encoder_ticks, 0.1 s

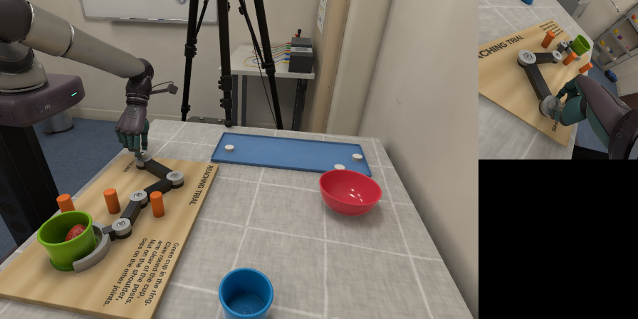R joints 41 70 66 118 84 -95 -22, 437 -42 66, -1 0 -100, 9 -100 0, 14, tips 15 27 125, 15 67 125, 6 45 70, -10 41 63, -21 40 56. Torso joints 645. Base. Camera 844 -728 498, -14 84 -52, 98 17 1
2517,2845,2803,3387,3001,970,1799,14,15,27,125,15,67,125,6,45,70,-10,41,63,-21,40,56,645,0,0,2048

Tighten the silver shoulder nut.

2517,2845,2804,3386,3002,970,1799,19,15,23,125,14,72,125,6,45,69,-10,41,63,-21,40,56,645,0,0,2048
